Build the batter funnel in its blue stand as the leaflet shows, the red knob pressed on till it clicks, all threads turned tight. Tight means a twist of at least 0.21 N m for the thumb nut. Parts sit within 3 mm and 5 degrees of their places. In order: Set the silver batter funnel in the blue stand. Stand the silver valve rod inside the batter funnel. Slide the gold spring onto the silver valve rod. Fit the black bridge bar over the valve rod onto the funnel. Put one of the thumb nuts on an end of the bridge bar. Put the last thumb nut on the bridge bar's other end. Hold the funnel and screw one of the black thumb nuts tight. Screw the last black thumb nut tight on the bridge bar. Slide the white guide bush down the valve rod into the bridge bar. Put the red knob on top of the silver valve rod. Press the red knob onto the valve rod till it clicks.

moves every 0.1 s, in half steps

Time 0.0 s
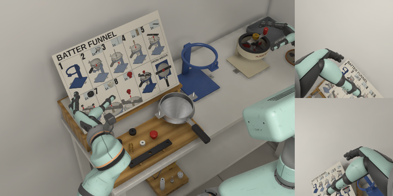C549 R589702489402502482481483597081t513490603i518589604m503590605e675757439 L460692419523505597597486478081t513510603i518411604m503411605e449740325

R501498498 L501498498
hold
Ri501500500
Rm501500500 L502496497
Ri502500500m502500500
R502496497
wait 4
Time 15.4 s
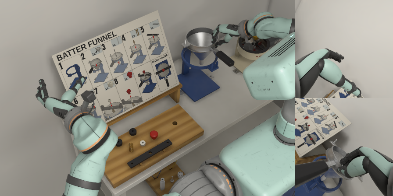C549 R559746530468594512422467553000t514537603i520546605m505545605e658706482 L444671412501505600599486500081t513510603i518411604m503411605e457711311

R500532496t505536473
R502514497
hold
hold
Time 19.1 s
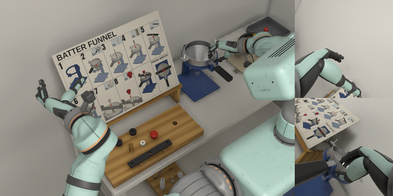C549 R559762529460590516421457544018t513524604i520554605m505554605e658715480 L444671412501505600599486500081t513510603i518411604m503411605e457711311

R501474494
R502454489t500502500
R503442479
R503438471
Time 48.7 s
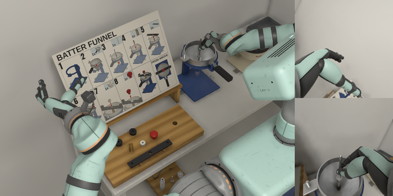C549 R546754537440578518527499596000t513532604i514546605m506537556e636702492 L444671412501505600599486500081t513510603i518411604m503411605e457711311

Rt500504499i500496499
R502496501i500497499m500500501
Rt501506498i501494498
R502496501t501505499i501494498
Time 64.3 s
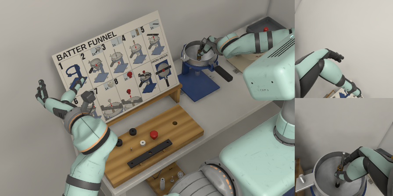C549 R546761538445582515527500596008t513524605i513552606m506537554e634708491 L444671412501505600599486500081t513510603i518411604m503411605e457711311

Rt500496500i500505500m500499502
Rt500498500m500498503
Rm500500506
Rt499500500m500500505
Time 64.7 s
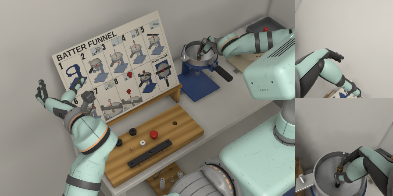C549 R546761538445582515527500596012t513521605i513557606m506536558e634708491 L444671412501505600599486500081t513510603i518411604m503411605e457711311

R508486498t499499500i499502500m500500503
R517466494m500500502
R523450484500498500500t500496500i500504500m500500502
R523446472500496500500t500494500i500505500
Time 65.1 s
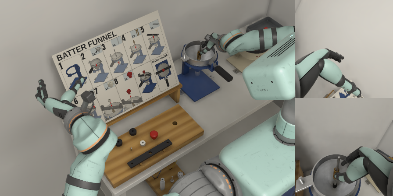C549 R549755536445582515527500596015t513520605i513559606m506536561e638704491 L444671412501505600599486500081t513510603i518411604m503411605e457711311

R513456450501490498500
R496472424501484498500
R481494410500480500500
R470510413498478499500e492508502
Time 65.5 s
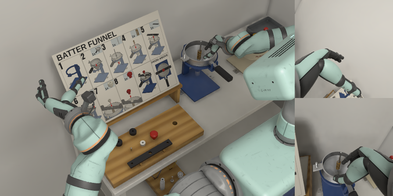C549 R549750521444582510516499599022t512515605i513563606m506536562e643701490 L444671412501505600599486500081t513510603i518411604m503411605e457711311

R462522418499474497500e478514506
R457530419499472497500
R455532418499472497500
R454532415501474498500
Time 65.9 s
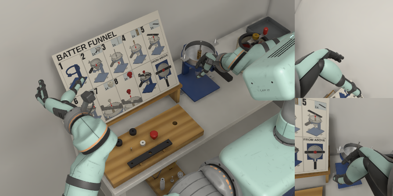C549 R539756503445584499496499600022t512515605i513563606m506536562e637707491 L444671412501505600599486500081t513510603i518411604m503411605e457711311

R454534415500476500500
R453534417498476499500e453538501
R453534417499476497500e447534499
R453534417501476498500e445538495
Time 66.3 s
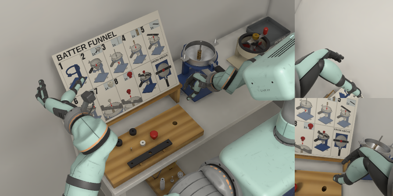C549 R528765484448584489478499597022t512515605i513563606m506536562e626716491 L444671412501505600599486500081t513510603i518411604m503411605e457711311

R453534417500476500500e445540491
R453532417498476499500e443538487
R453532417499476497500e440534484
R455534418501476498500e439534481
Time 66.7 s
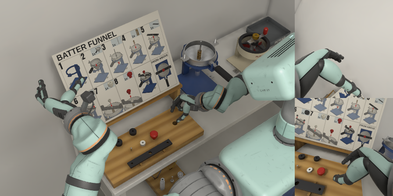C549 R518773465452585480460499592022t512515605i513563606m506536562e613724488 L444671412501505600599486500081t513510603i518411604m503411605e457711311

R458532422500476500500e444528481
R460532430498474499500
R461534440499480497500
R463542453500490500500
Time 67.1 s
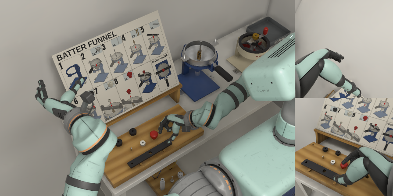C549 R508781449457586472445500583022t512515605i513563606m506536562e600731483 L444671412501505600599486500081t513510603i518411604m503411605e457711311

R470542468
R480534483e475518479
R488520493
R498506499
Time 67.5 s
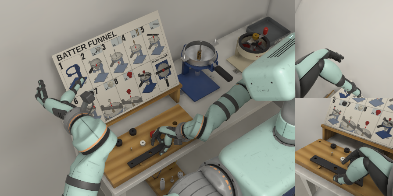C549 R502789444457586471444500583022t513515605i513563606m506536562e595735478 L444671412501505600599486500081t513510603i518411604m503411605e457710311

R503500499
hold
hold
R494508503
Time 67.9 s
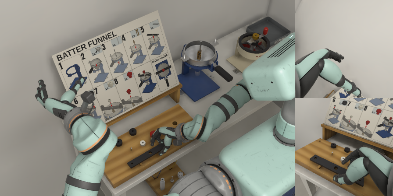C549 R502790444457586471444500583022t513515605i513563606m506536562e595736478 L444671412501505600599486500081t513510603i518411604m503411605e457710311

R484520507
R483522506
R486520501
R489518498
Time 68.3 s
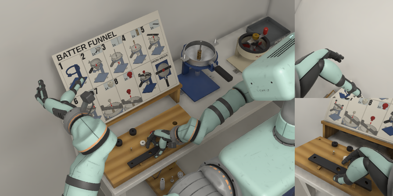C549 R498795445457586471444500583022t513515605i513563606m506536562e592738475 L444671412501505600599486500081t513510603i518411604m503411605e457710311

R493514496
hold
hold
R502498501t500504500i500495500
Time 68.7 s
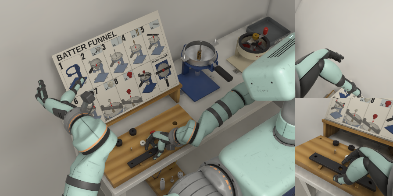C549 R497797445457586471444500583022t512515605i513563606m506536562e591739474 L444671412501505600599486500081t513510603i518411604m503411605e457710311

Rt500509500i500493500
Rt500512500
Rt500505500i500493500
Rt500504500i500494500
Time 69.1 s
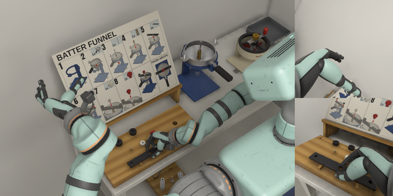C549 R497797445457586471444500583011t512523605i512557606m506536562e591739474 L444671412501505600599486500081t513510603i518411604m503411605e457710311

R503496499t501504499i501492498
Rt501511497i502487496m500500498
Rt502517494i503483493m500500497
Ri503485494
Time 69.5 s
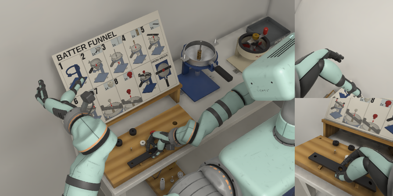C549 R497797445457586471444500583010t513523605i513554605m506536560e591739474 L444671412501505600599486500081t513510603i518411604m503411605e457710311

Rt502519494i503483494m500500497
Rm500500497
Rt502517495
Rm500500497
R503494499
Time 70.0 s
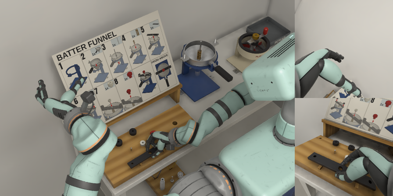C549 R497797445457586471444500583009t513523604i514554605m506536557e591739474 L444671412501505600599486500081t513510603i518411604m503411605e457710311

R505478503e497484512
R509460512m500500498
R519454534
R532452556
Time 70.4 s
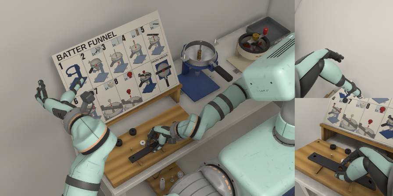C549 R499790449457586471444500583009t513523604i514554605m506536554e593734478 L444671412501505600599486500081t513510603i518411604m503411605e457710311

R542450571500500500500m500501499e547448546
R546446580e552438546
R545444582e555434541
R545444582e556434535
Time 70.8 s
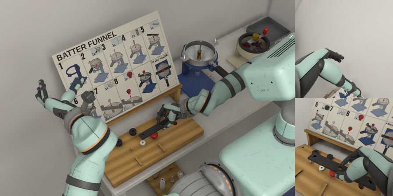C549 R508779466457586471444500583010t513523604i514554605m506537553e605721488 L444671412501505600599486500081t513510603i518411604m503411605e457711311

R548446581501502498500e560434528
R548446581e557432522
R545446582e555430516
R547446583e552432510
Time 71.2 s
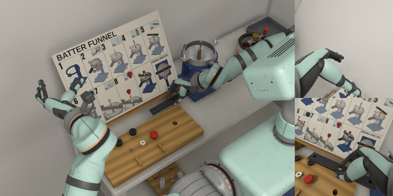C549 R518768484458586472445500583010t513523604i514554605m506537553e618706494 L444671412501505600599486500081t513510603i518411604m503411605e457711311

R547444583e548432505
R547446583e544434500
R547448583e534436497
R547446583
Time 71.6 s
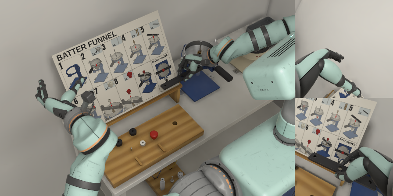C549 R528756503458586472445500583010t513523604i514554605m506537553e628691494 L444671412501505600599486500081t513510603i518411604m503411605e457711311

R548450581
R547450583
R547454586501502498500
R547456586
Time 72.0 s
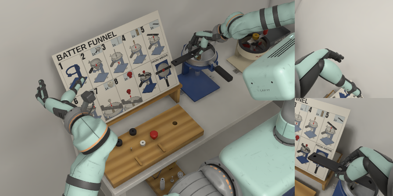C549 R538746522458586472445500584010t513523604i514554605m506537553e633679492 L444671412501505600599486500081t513510603i518411604m503411605e457711311

R543466576
R537480563
R528500544
R517516526
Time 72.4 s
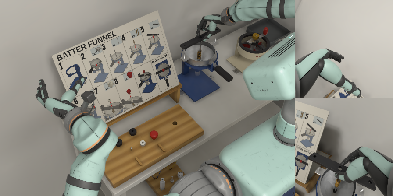C549 R546742537458586472445500584010t513523604i514554605m506537553e636683491 L444671412501505600599486500081t513510603i518411604m503411605e457711311

R507512511
R502502501t503518495m500501499
hold
hold
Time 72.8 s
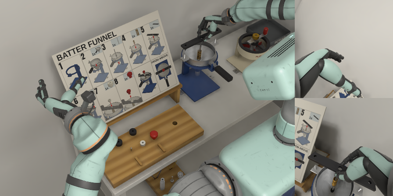C549 R546744539458586472445500584010t513524605i514554605m506538553e636685492 L444671412501505600599486500081t513510603i518411604m503411605e457711311

hold
hold
R502504497500498500500
R502512497502496501500
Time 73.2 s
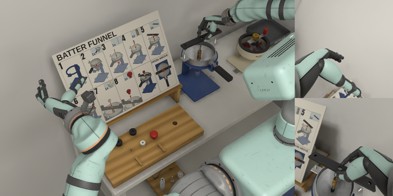C549 R547745539458586472445500583010t514524605i514554605m506538552e636685492 L444671412501505600599486500081t513510603i518411604m503411605e457711311

R501516498502496501500
R501520498
R500524496
R502524497
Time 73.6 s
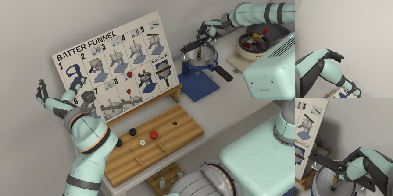C549 R546750538458586472443500582010t514524605i514554605m506538552e636689492 L444671412501505600599486500081t513510603i518411604m503411605e457711311

R501512498
hold
hold
hold
R503500499499500497500
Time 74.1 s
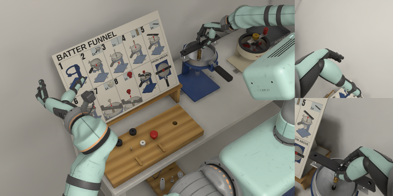C549 R546752538458586472443500582010t514524605i514554605m506538552e635690492 L444671412501505600599486500081t513510603i518411604m503411605e457711311

R503504499
R501506498
R501508498500498500500
hold
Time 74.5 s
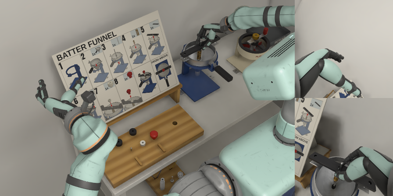C549 R546754538460587471443501582010t514524605i514554605m506538552e635691493 L444671412501505600599486500081t513510603i518411604m503411605e457711311

hold
hold
R501504498
R501512498
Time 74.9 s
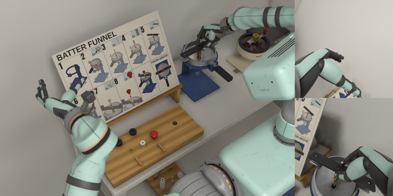C549 R546755538460587471443501582010t514524605i514554605m506538552e635692493 L444671412501505600599486500081t513510603i518411604m503411605e457711311

R503514499
R503512499
R501506498
hold
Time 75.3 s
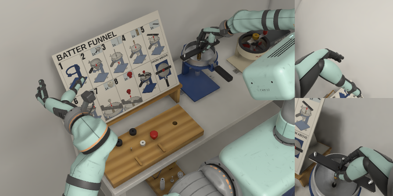C549 R546758539460587471443501582010t514524605i514554605m506538552e634694493 L444671412501505600599486500081t513510603i518411604m503411605e457711311

hold
Rt501513496i501487496
Rt500505499i500496499
Rt500499500i500501500
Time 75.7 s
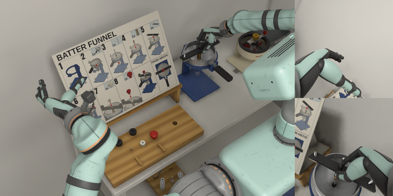C549 R546758538460587471443501582011t514523605i513555606m506538552e634694493 L444671412501505600599486500081t513510603i518411604m503411605e457711311

Rt500499500i501501500
Rt500498500i501501500
Rt500498500i500502500
Rt500494500i500505500m500500502
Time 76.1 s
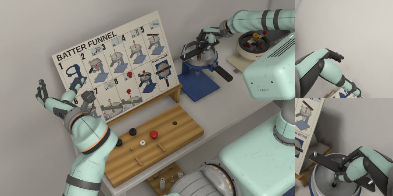C549 R546758538460587471443501582015t513521605i514558606m506538552e634694493 L444671412501505600599486500081t513510603i518411604m503411605e457711311

Rt500495500m500499505
Ri499503500
Rt499499500m500500505
R503494499t499499500i499501500m500500505
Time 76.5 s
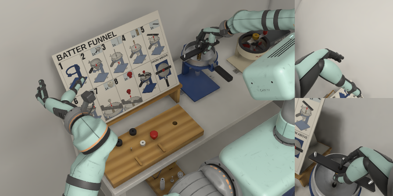C549 R546758538460587471443501582020t513516605i513561606m506537558e634694493 L444671412501505600599486500081t513510603i518411604m503411605e457711311

R508474502i500502500
R510454499m499499503
R487454471499504502500t500498500i500502500e502454497
R457464438498506503500e481436501
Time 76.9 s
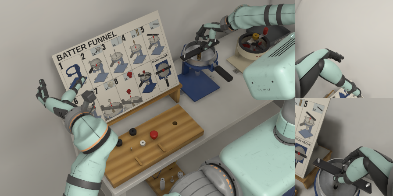C549 R544750535458586472444500583022t513515605i513564606m505536562e635688492 L444671412501505600599486500081t513510603i518411604m503411605e457711311

R442476422499506502500m500500501e458432501
R437494414499506502500e452454502
R436512412499506502500
R438528415498508503500
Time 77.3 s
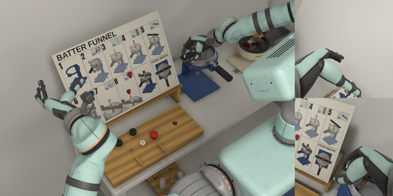C549 R530751516456586473448500585023t513514605i513564606m505536562e627680493 L444671412501505600599486500081t513510603i518411604m503411605e457711311

R441536423497510505500
R444544425499508506500
R444546425500508504500e451570504
R444548425498508503500e443566499
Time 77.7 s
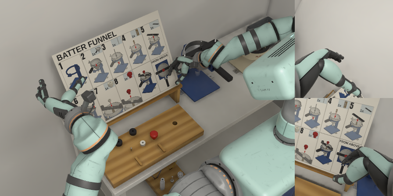C549 R517761499452584475454500589023t513514605i513564606m505536562e619695495 L444671412501505600599486500081t513510603i518411604m503411605e457711311

R443550423498506503500e440570492
R443550423498506503500e436572486
R444548425498508503500e433570479
R446548427501508503500e433568472
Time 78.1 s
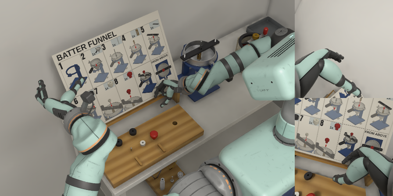C549 R503773483449583476458500591023t513514605i513564606m505536562e605710492 L444671412501505600599486500081t513510603i518411604m503411605e457711311

R445548428501508503500e432568465
R447550432498508503500e435564460
R451552446e442554457
R455550462e448542458
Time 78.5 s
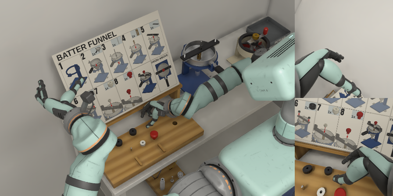C549 R491784469447582478462500593023t513514605i513564606m505536562e591724483 L444671412501505600599486500081t513510603i518411604m503411605e457711311

R468542479e462530466
R480530491e476520477
R492514498
hold
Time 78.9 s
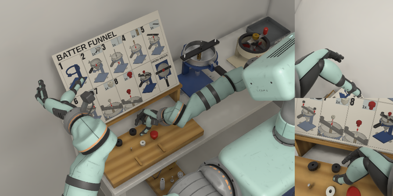C549 R487791467447582478462500593023t513514605i513564606m505536562e585729478 L444671412501505600599486500081t513510603i518411604m503411605e457710311

hold
hold
R491508507
R484518511
R483520509
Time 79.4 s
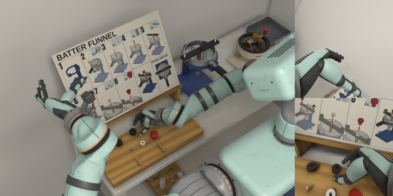C549 R485793469447582478462500593023t513514605i513564606m505536562e583730476 L444671412501505600599486500081t513510603i518411604m503411605e457710311

R484518507
R487516502
R492512498
R497506498
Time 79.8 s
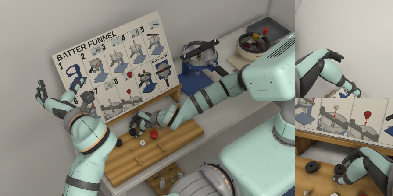C549 R481797469447582478462500593023t513514605i513564606m505536562e580732473 L444671412501505600599486500081t513510603i518411604m503411605e457710311

hold
hold
Rt500504500i500496500
Rt500506500i500494500
Rt500506500i500494500
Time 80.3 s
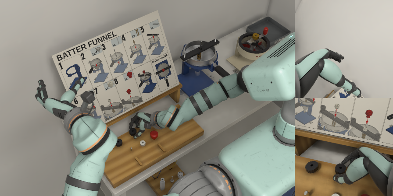C549 R481798469447582478462500593019t513517605i513561606m505536562e579732472 L444671412501505600599486500081t513510603i518411604m503411605e457710311

Rt500506500i500493500
Rt500505500i500494500
Rt500502499i500497499
Rt501506498i501494498m500500499
